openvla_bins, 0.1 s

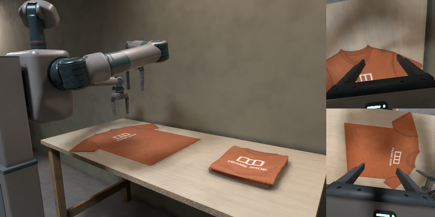R -179 -129 1485, 3 98 19, -75 -10 65, 120. L -328 41 1832, 3 98 19, 63 -17 76, 121. Base. Camera 503, -3 -98 -19

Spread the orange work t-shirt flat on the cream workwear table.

137 135 127 128 138 130 229 128 130 128 127 128 128 231 128 128 128
